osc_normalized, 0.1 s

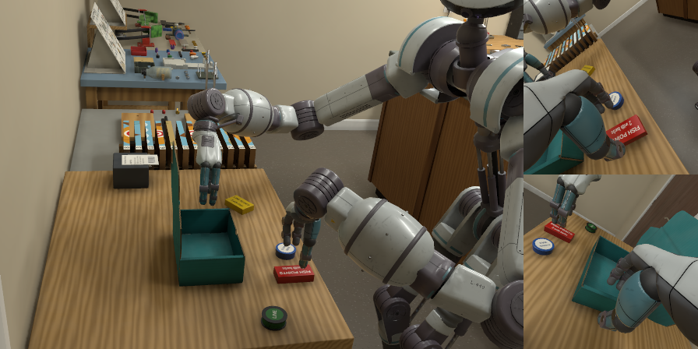R 715 -128 916, 1 10 -100, 17 98 10, 57, tips 22 20 153, 30 97 155, 5 98 154. L 530 124 885, 1 -1 -100, 1 100 -1, 71, tips 21 -12 153, 30 -103 155, 6 -104 155. Base. Camera 949 1169 1610, -25 -87 -43, -97 24 9

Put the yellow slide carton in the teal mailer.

[-0.082, -0.080, -0.018, -0.011, 0.005, -0.123, -0.26, 0.000, -0.010, 0.001, -0.006, 0.010, 0.000, 0.000, 0.010, 0.000, 0.000, 0.000, 0.000, 0.000, 0.000, 0.000, -0.20, 0.000, 0.000, 0.000, 0.000, 0.000, 0.000, 0.000, 0.000, 0.000, 0.000, 0.000, 0.000]
